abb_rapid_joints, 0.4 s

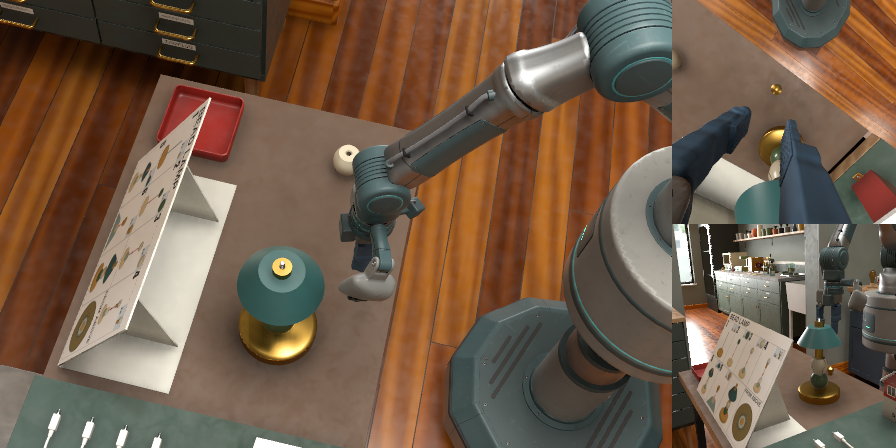R joints -42 40 104 0 36 0, 438 365 943, 0 0 -100, -67 75 0, 42. Torso joints 260. Base. Camera 187 976 2241, 22 -43 -88, -81 -58 8
MoveAbsJ [-41.8,39.9,103.8,0.1,36.2,0.0], vmax, fine, tool0;
g_MoveTo 41.8;
Set_torso [259.8];
Set_base [0.0,0.0,0.0];

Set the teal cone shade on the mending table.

MoveAbsJ [-43.9,39.4,88.7,0.4,52.0,-0.4], vmax, fine, tool0;
g_MoveTo 47.8;
Set_base [0.0,-0.1,0.0];
